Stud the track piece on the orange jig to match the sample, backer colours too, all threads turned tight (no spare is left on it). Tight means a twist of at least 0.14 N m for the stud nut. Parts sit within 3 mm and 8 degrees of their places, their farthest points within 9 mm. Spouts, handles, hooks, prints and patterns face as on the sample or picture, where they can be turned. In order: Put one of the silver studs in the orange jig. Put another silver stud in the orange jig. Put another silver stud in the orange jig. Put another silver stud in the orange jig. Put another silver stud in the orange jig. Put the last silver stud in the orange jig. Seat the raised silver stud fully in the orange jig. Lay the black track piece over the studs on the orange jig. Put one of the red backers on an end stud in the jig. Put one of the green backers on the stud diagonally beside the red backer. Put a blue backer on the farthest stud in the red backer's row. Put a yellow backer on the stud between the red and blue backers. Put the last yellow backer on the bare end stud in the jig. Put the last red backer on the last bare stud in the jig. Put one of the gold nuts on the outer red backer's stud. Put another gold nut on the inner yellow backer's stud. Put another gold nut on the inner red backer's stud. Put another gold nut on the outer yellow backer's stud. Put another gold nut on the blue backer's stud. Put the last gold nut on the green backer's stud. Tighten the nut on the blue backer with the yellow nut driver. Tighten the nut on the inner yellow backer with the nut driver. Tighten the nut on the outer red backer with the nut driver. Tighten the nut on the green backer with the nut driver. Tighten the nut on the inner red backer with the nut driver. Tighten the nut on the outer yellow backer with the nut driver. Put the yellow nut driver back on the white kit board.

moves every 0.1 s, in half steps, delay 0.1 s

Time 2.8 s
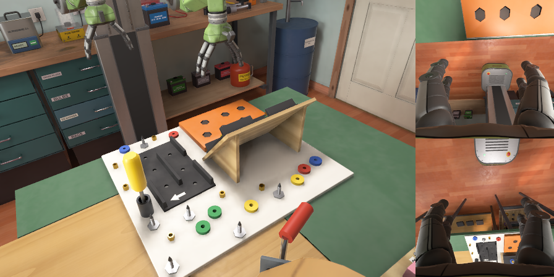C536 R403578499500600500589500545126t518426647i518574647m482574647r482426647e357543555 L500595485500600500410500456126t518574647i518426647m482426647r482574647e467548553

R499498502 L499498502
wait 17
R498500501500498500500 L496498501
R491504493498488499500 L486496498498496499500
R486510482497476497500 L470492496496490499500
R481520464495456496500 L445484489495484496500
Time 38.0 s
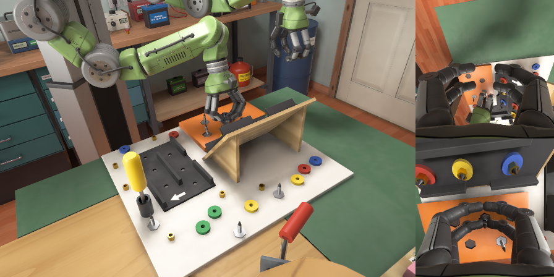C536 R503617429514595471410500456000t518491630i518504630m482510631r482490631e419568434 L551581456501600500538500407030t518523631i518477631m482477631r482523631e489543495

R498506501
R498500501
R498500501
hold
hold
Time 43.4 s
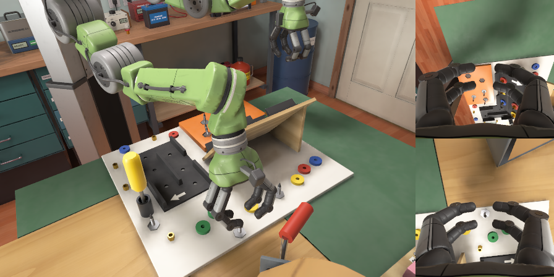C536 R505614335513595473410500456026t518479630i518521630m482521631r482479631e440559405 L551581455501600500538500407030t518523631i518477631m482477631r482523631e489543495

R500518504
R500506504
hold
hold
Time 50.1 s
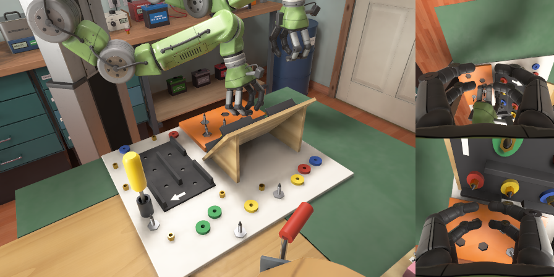C536 R519611431523595477428501431018t518482631i518516631m482516630r482483631e429566435 L551581456501600500538500407030t518523631i518477631m482477631r482523631e489543495

R488438413496500497500t500499500
R489440410495498498500t500501500
R488442408495498498500
R489446406496500497500
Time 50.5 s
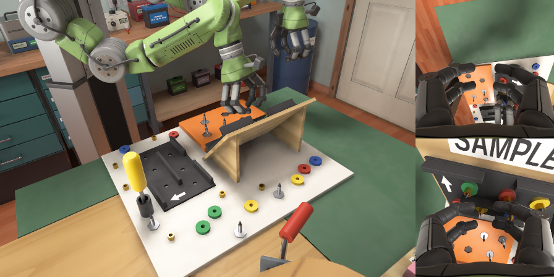C536 R517598412525593475429501430027t518478631i518521631m482520631r482479630e427563432 L551581456501600500538500407030t518523631i518477631m482477631r482523631e489543495

R490450405496500497500i500499500
R489456403496500497500
R490462400495500498500
R491470397495500498500
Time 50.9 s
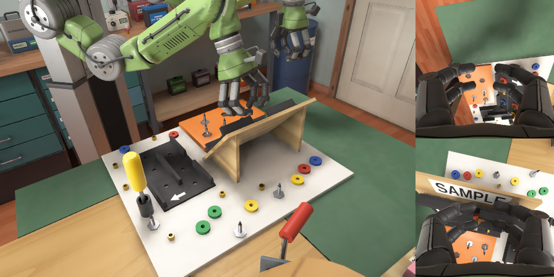C536 R515588392527593474429501430026t518479631i518521631m482520631r482479630e429560427 L551581456501600500538500407030t518523631i518477631m482477631r482523631e489543495

R490488396496500497500
R488506397495500496500
R485530403
R483548409496498497500
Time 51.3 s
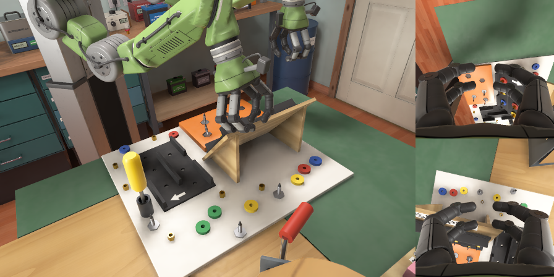C536 R513585370529591472429500429026t518479631i518521631m482520631r482479630e432559421 L551581456501600500538500407030t518523631i518477631m482477631r482523631e489543495

R482560414496498497500
R482566418495500496500
R482570423495500496500
R481572426495498496500
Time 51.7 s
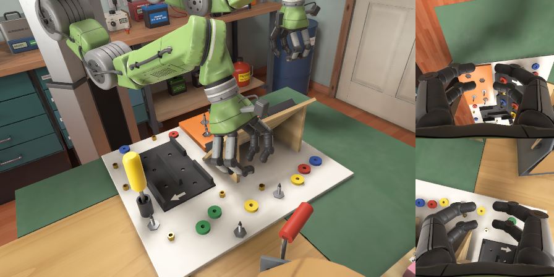C536 R510597350531590470430500429025t518479631i518521631m482520631r482479630e432562415 L551581455501600500538500407030t518523631i518477631m482477631r482523631e489543495

R485570440
R489566456
R495550478
R497534495
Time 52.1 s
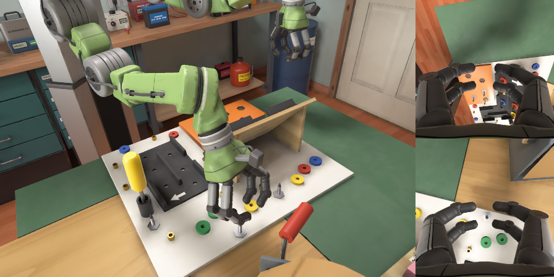C536 R507612337532590469431500428025t518479631i518521631m482520631r482479630e432564410 L551581455501600500538500407030t518523631i518477631m482477631r482523631e489543495

R498518505
R500506504
hold
hold
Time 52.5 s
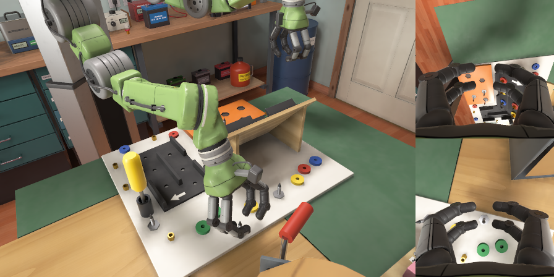C536 R506617336532589469431500428025t518479631i518521631m482520631r482479630e432565410 L551581455501600500538500407030t518523631i518477631m482477631r482523631e489543495

hold
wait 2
R498498505
hold
hold
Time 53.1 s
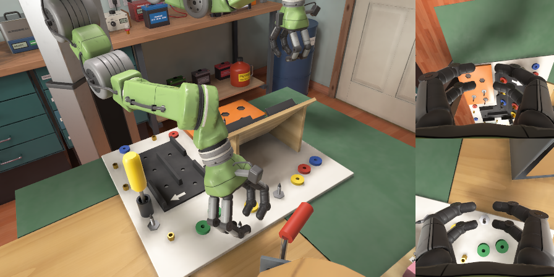C536 R507617336532589469431500428025t518479631i518521631m482520631r482479630e432565410 L551581455501600500538500407030t518523631i518477631m482477631r482523631e489543495

hold
R498508505t500505500i500495500m500495500r500505500
R499520507
R499528507i500495500m500495500r500505500
R498526505t500503500i500495500m500495500r500505500
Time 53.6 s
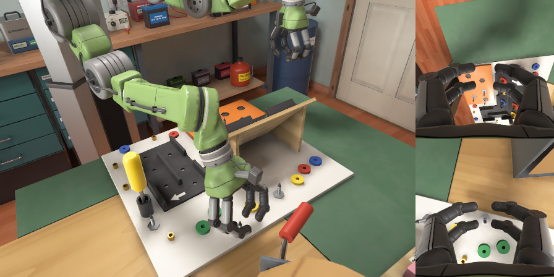C536 R507619336532589469431500428019t518483631i518518631m482517631r482482630e431565411 L551581455501600500538500407030t518523631i518477631m482477631r482523631e489543495

R497520504t500503500i500495500m500495500r500505500
R499514503t500503500i500495500m500495500r500505500
R498506501t500503500i500495500m500495500r500505500
Rt500504500i500495500m500495500r500505500
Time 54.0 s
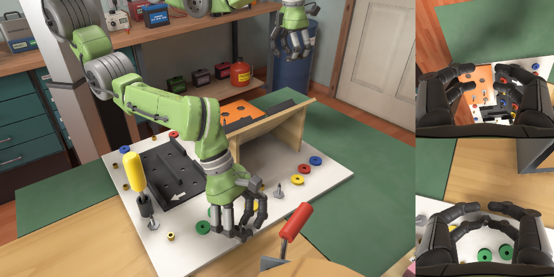C536 R507624337532589469431500428010t518486631i518512631m482512631r482488630e431566411 L551581455501600500538500407030t518523631i518477631m482477631r482523631e489543495

Rt500504500i500495500m500495500r500505500
Rt500504500i500495500m500500499r500499500
Rt500505500
Rt500505499r500499499
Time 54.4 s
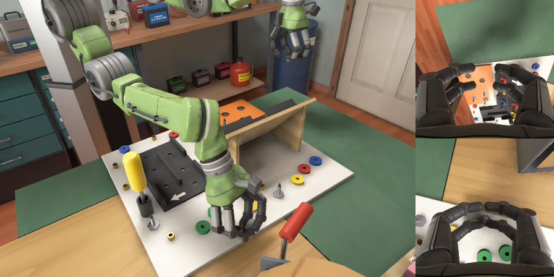C536 R507624337533589469431500428000t518491631i518506631m482510632r482490631e431566411 L551581455501600500538500407030t518523631i518477631m482477631r482523631e489543495

Rt500501498i500497498m500496498r500504498
Ri500496497m500495498r500505498
R499490503t500501498i500495497m500494498r500506498
R499474503i500496498
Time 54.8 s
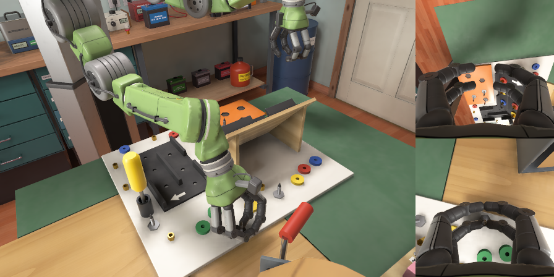C536 R507625337532589469431500428000t518492631i518505631m482509630r482490630e431566411 L551581455501600500538500407030t518523631i518477631m482477631r482523631e489543495

R500456504
R501438511
R504426523500498500500
R510414543500496500500
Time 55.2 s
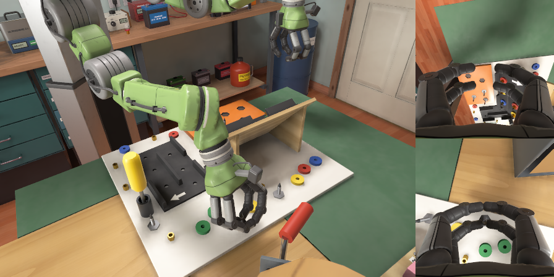C536 R507617337533589469431500428000t518492630i518505630m482509631r482490631e431565411 L551581455501600500538500407030t518523631i518477631m482477631r482523631e489543495

R516410562500494500500
R519412572500494500500
R521418578501494502500
R523420581501494502500
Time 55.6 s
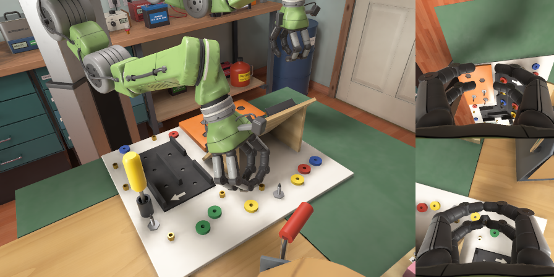C536 R510599348534589469433500426000t518492630i518505630m482509631r482490631e431563415 L551581455501600500538500407030t518523631i518477631m482477631r482523631e489543495

R520426585500492500500t500501499i500497498
R518434590500492500500
R516450599501492502500
R512474608503492501500
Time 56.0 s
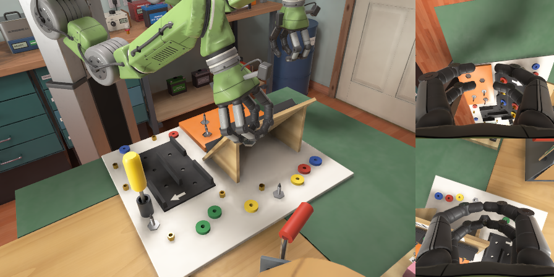C536 R514584366535589471437500422000t518492630i518504630m482509631r482490631e431560420 L551581455501600500538500407030t518523631i518477631m482477631r482523631e489543495

R508498612502492499500i500498499
R506516613500492500500
R506532609501492502500
R506542604501494502500
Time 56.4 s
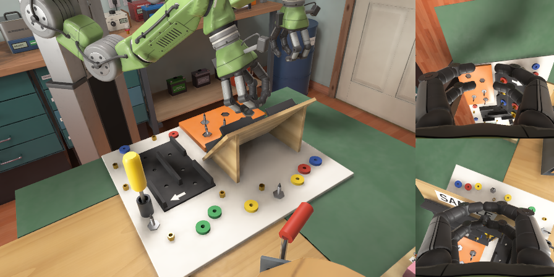C536 R517582389537589473441500419000t518492630i518504630m482509631r482490631e428561427 L551581456501600500538500407030t518523631i518477631m482477631r482523631e489543495

R504548601502494499500
R504554598502492499500
R506556597502492499500
R508558596500492500500
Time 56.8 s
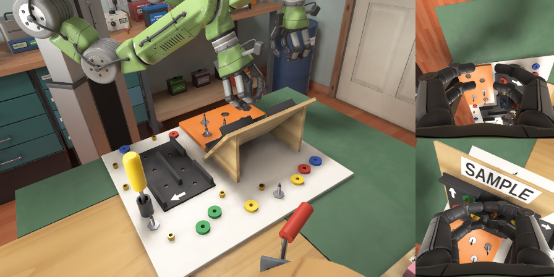C536 R518592410538589475445499416000t518492630i518504630m482509631r482490631e423564431 L551581456501600500538500407030t518523631i518477631m482477631r482523631e489543495

R507560595500492500500
R508562592502492499500
R507562586502492499500
R504562573502492499500
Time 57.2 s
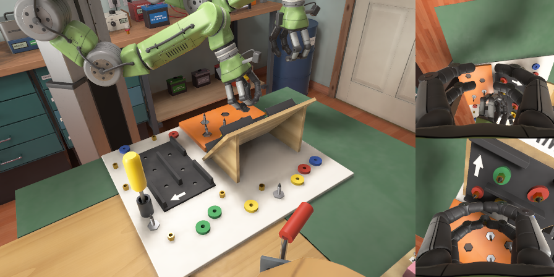C536 R520605430539589476449499414000t518492630i518504630m482509631r482490631e421567434 L551581456501600500538500407030t518523631i518477631m482477631r482523631e489543495

R501554552502494499500
R499540528
R499526510
R499512503
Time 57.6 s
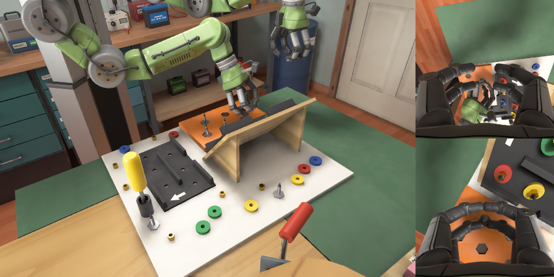C536 R521616441540589478453499412000t518492630i518504630m482509631r482490631e422569435 L551581456501600500538500407030t518523631i518477631m482477631r482523631e489543495

R498504501
hold
Rt500501499
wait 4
R497498499
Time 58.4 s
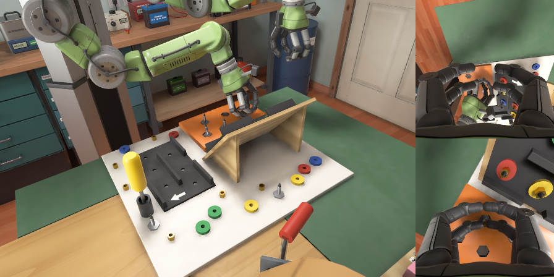C536 R521618442540589478453500412000t518491630i518504630m482509631r482490631e422570435 L551581456501600500538500407030t518523631i518477631m482477631r482523631e489543495

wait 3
R496504500
R494508501500498500500
R494510501
R497508502
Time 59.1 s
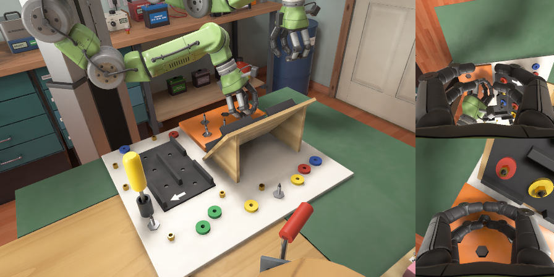C536 R520619442540589479453500412000t518491630i518504630m482509631r482490631e421570435 L551581456501600500538500407030t518523631i518477631m482477631r482523631e489543495

R498508501
R500508500
hold
R498502501
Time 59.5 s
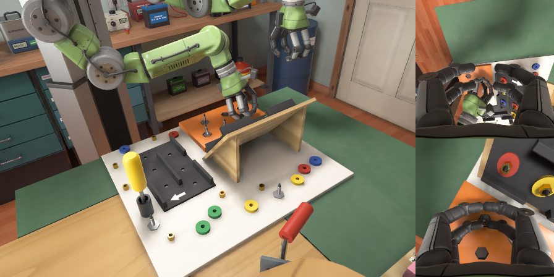C536 R520621442540589479454500411000t518491630i518504630m482509631r482490631e421570435 L551581456501600500538500407030t518523631i518477631m482477631r482523631e489543495

hold
hold
R497500499
hold
hold
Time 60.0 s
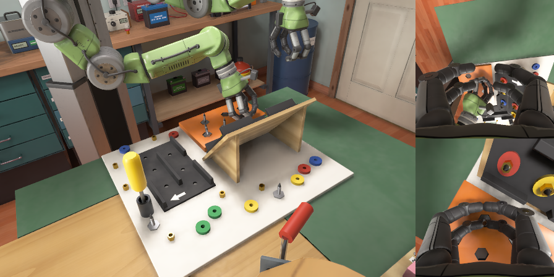C536 R520621442540589479454500411000t518491630i518504630m482509631r482490631e421570435 L551581456501600500538500407030t518523631i518477631m482477631r482523631e489543495

hold
Rt500502499
R497502499
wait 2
R497500499t500501499m500496498
R497498499t500498500i500503500m500500499r500501499
Rt500491500i500511500m500507499r500494499
Rt500488502i500516500m500512500r500490499
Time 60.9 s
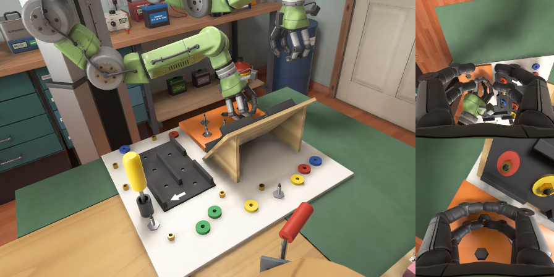C536 R520621442540589479454500411000t518491630i518505630m482509631r482490631e420570435 L551581456501600500538500407030t518523631i518477631m482477631r482523631e489543495

R498498501t500489501i500514500m500511500r500489500
R498494501t500495500r500493500
R498480501
R500464500r500499500
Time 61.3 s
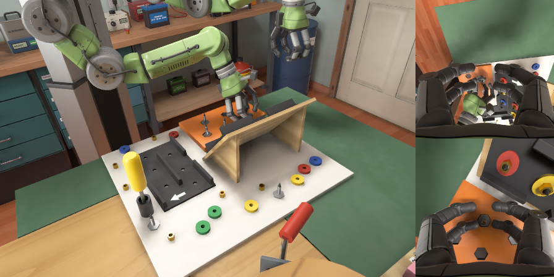C536 R520621441540589479454500411025t518479631i518520630m482520630r482480630e420570435 L551581456501600500537500407030t518523631i518477631m482477631r482523631e489543495

R502448495
R503436485
R508434457501498502500
R514438430502496503500
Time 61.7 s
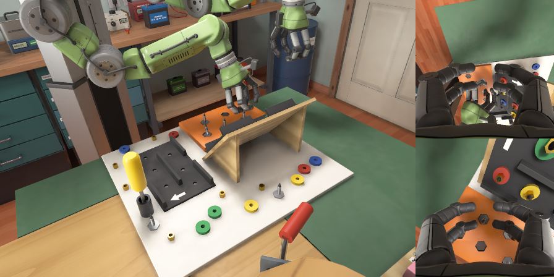C536 R521611440540589479454500411027t518479631i518521630m482521630r482479630e421569435 L551581456501600500538500407030t518523631i518477631m482477631r482523631e489543495

R519444411501496506500
R520446404501498506500
R520448404502498503500
R520448404502496503500
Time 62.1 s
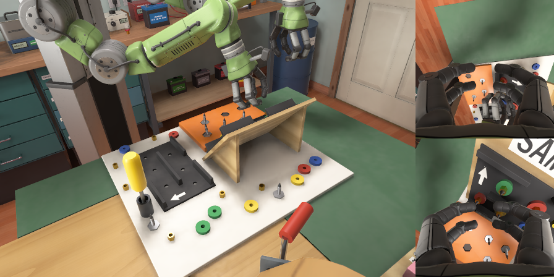C536 R524599423538591482456500410027t518479631i518521630m482521630r482479630e427565433 L551581456501600500538500407030t518523631i518477631m482477631r482523631e489543495

R520446404500496504500
R522448403500496504500
R522458400501498506500
R523468398501498506500
